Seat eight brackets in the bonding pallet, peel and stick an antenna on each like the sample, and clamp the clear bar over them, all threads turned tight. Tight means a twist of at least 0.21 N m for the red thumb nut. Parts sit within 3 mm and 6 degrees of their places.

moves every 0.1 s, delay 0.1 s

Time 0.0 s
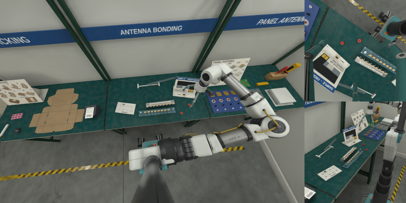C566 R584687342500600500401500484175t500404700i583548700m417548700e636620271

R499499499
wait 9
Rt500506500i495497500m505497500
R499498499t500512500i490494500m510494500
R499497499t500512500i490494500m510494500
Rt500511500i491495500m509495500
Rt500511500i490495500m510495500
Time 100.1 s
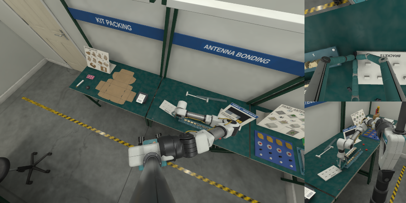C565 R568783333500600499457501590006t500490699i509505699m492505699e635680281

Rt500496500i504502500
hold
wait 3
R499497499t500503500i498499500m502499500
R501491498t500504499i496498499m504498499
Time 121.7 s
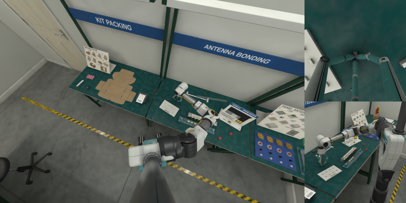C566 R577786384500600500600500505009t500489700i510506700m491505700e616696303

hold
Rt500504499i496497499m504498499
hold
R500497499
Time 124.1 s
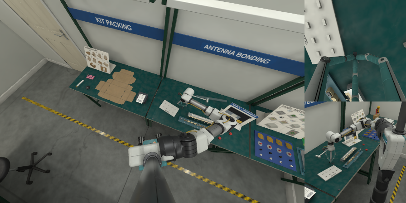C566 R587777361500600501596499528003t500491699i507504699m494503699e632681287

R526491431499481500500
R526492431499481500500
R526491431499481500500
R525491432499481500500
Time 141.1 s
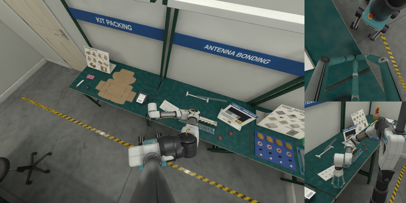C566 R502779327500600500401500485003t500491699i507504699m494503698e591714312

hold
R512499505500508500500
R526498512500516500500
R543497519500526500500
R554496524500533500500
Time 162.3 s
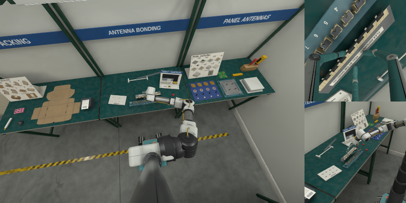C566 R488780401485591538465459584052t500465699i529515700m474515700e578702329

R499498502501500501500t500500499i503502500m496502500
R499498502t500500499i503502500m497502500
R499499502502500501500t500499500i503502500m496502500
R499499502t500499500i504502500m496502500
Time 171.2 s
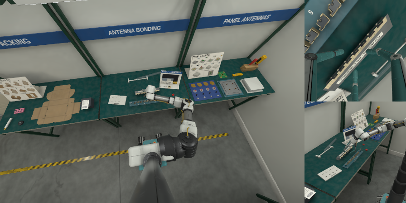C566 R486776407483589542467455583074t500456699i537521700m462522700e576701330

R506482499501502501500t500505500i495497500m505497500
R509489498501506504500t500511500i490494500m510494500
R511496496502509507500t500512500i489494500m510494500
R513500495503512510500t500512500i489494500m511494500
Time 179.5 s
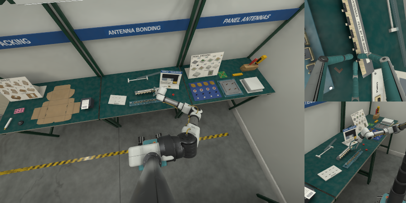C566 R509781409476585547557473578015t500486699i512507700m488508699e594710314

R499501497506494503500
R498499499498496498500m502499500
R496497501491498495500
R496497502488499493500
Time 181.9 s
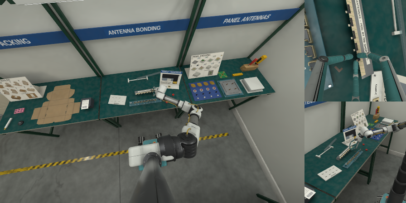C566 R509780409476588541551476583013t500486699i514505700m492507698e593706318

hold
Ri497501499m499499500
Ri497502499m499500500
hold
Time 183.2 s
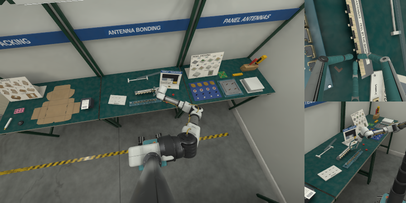C566 R509780409475588541551476582015t500486699i512507700m488507700e594707317

R500500498507500504500
R501501497511500506500e516507481
R501500497512500507500
R501500497510500506500
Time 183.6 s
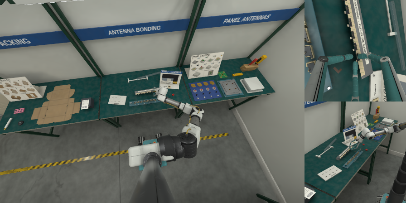C566 R509780409472583548553472580015t500486699i512507700m488507700e596708314

R501499498
hold
R501499499
hold
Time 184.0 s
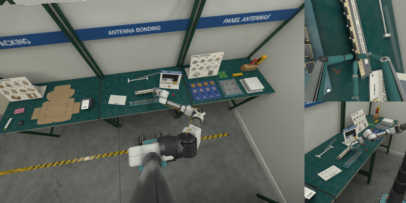C566 R509780409468578553554469578015t500486699i512507700m488507700e599710310

R501499499
R501498499
hold
hold
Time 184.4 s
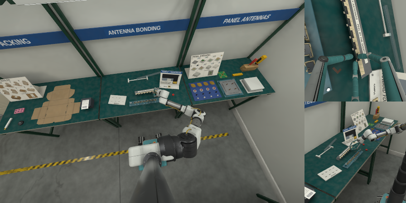C566 R510780409468578553554469578015t500486699i512507700m488507700e599710309

hold
hold
R499499499
hold
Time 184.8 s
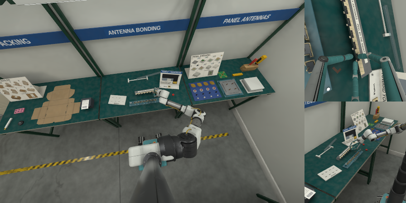C566 R510780409468578553554469578015t500486699i512507700m488507700e599710309

hold
hold
hold
hold
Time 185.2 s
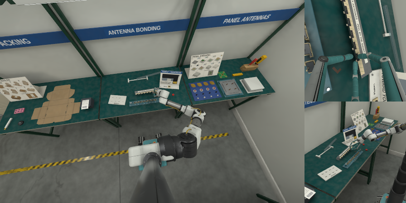C566 R510780409468578553554469578015t500486699i512507700m488507700e599710309

hold
hold
hold
hold
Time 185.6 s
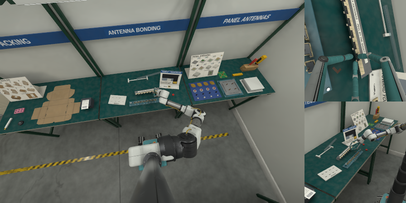C566 R510780409468578553554469578015t500486699i512507700m488507700e599710309

hold
hold
hold
hold
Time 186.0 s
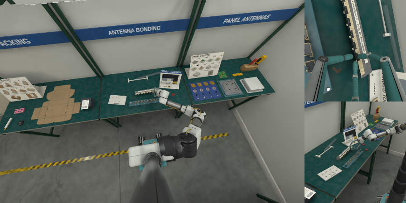C566 R510780409468578553554469578015t500486699i512507700m488507700e599710309

hold
hold
hold
hold
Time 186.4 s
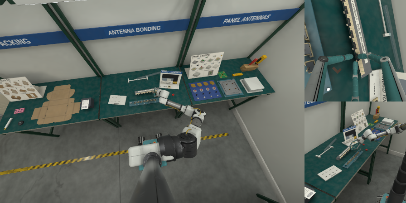C566 R510780409468578553554469578015t500486699i512507700m488507700e599710309

hold
hold
hold
hold
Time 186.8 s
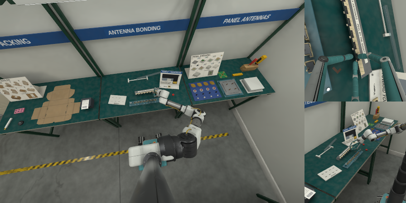C566 R510780409468578553554469578015t500486699i512507700m488507700e599710309

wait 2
R499497499
R499494498
R499491498
R499489498
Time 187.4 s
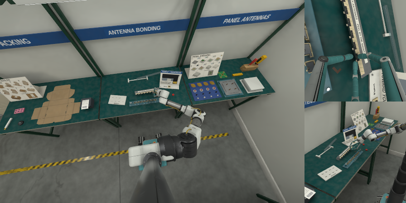C566 R510780409468578553554469578015t500486699i512507700m488507700e599710309

R499489498
R499489498
R498491498
hold
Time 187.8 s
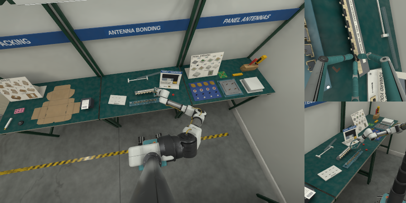C566 R510777409468578553554469578015t500486699i512507700m488507700e600709310

hold
hold
hold
R496498485500501500500
R493497471500502500500
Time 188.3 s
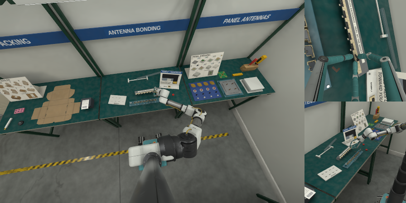C566 R509776409468578553554469578015t500486699i512507700m488507700e600708310

R490496455500503500500
R488494447501504500500e511510479
R487494443501505500500e510511478
R486494442501505500500
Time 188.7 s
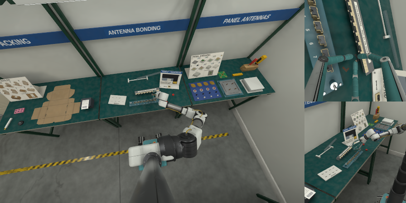C566 R507775398469578554556469577015t500486699i512507700m488507700e602711305

R487497449500505500500
R490500459
R493502474500502500500
hold
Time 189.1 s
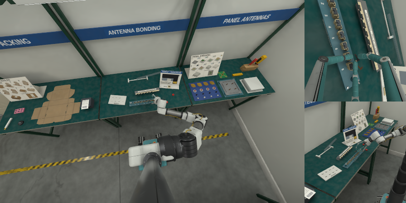C566 R504774382472578556560469574015t500486699i512507700m488507700e604715299

hold
hold
hold
R498503499500501500500
R498506499
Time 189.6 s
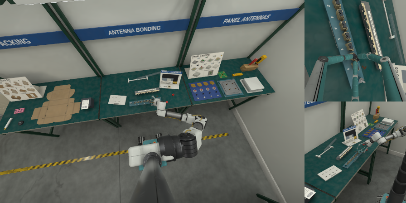C566 R503775379473578556560468573015t500486699i512507700m488507700e604717298

R499509499
R500509499
R501509499
R500508499
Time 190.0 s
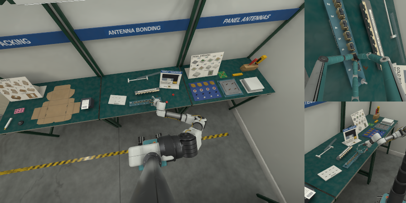C566 R503777379473578556561469573015t500486699i512507700m488507700e603718297

R499507499
R499506499
R499505499
R500503499501500501500
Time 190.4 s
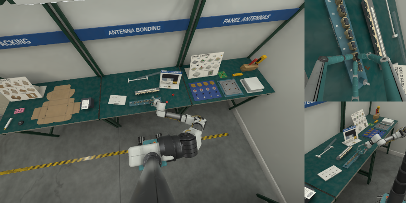C566 R503780379473578556561469573015t500486699i512507700m488507700e602719296

R500503498504500502500e506500493
R500503497508500504500
R501504496511500505500
R501504496511500506500m499501500
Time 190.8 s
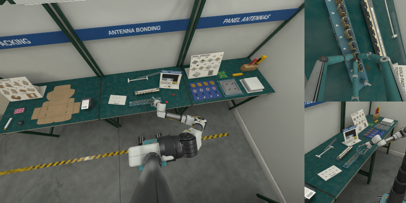C565 R503781379472576559562467572015t500486699i513507700m489506699e603719294

R502502496509500504500i499499500
R502499495
R503497495
R503495494i498499499
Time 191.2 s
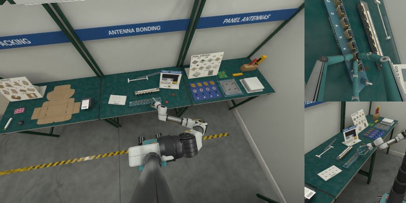C565 R503781379468568566564464568015t500486699i513507700m489507699e605721288

R503493495
R502490496
R501488497501500501500i501500500
R500487497502500501500
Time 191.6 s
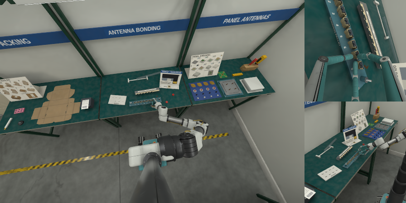C565 R505779377468567567564463568014t500486699i511506699m488507699e607721287

R500490497
R500494498
hold
hold
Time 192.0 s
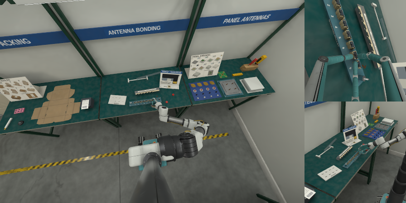C565 R505776377467566568564463567015t500486699i512506699m488507699e608720286

hold
R498495510501499500500
R497491523501498501500e500491515
R496490540502496501500e497489523
R495491551503494501500e495487528
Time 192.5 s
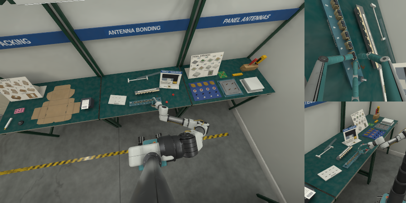C565 R504775380467565568564462567015t500486699i512506699m488507699e607720288

R495496557503494501500e491490529
R495501557503494502500e488492528
R496507547503495502500
R496512534502496501500
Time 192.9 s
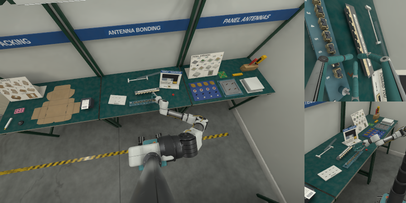C566 R503774396462563568560461570015t500486699i512506699m488507699e604717297

R498510519
hold
hold
hold
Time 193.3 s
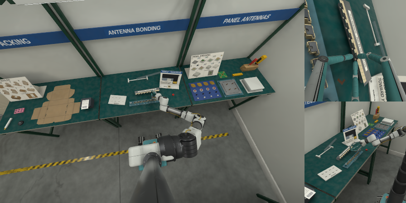C566 R502777405459562567558461572015t500486699i512506699m488507699e601717300

hold
R499504501
R499508502
R498510502
R498508502
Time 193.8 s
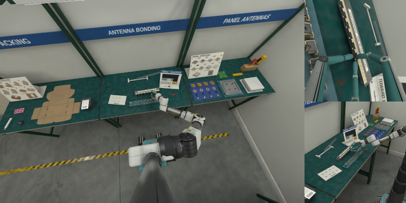C566 R502779406459562567558461571015t500486699i512506699m488507699e600717300

R497506501
R496504502
R495502502
R496501502
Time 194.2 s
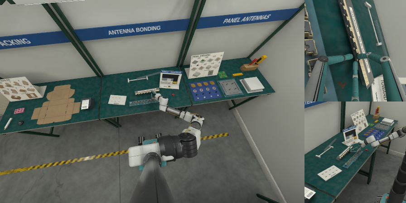C566 R501781406459562567558461571015t500486699i512506699m488507699e599719300

R497500501
hold
hold
hold
R498496501494501496500
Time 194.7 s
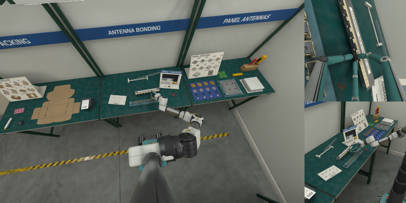C566 R500782407459562567558461571015t500486699i512506699m488507699e598719300

R497495502488501492500
R496493503483501489500
R496495503482500488500e490467542
R496494501482500489500
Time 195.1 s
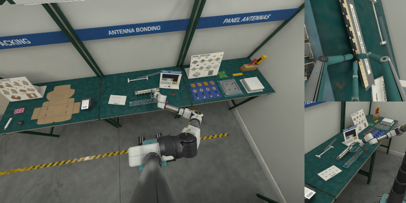C566 R500781408465572560556465575015t500486699i512506699m488507699e596715307

R497494501483500490500
R497494502483500490500
R497495502485499491500
R497495502486499491500i499500500
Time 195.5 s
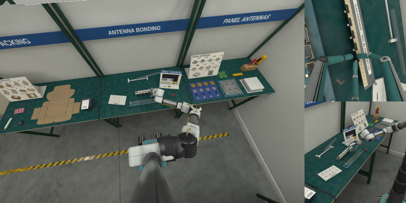C566 R500781408473585546553473581015t500486699i513507699m488507699e592707318

R497496501489500493500
R498497500492500495500
hold
R500498498500500500500
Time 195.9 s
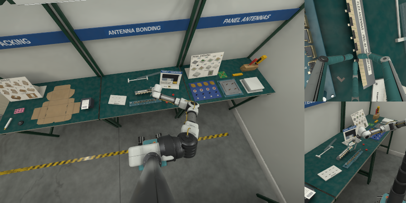C566 R500781407479591536550479584016t500486699i513507699m488507699e586702324

R500498498502500501500i498499500
R500499498505500503500
R500498498506500503500
R500499498506500503500
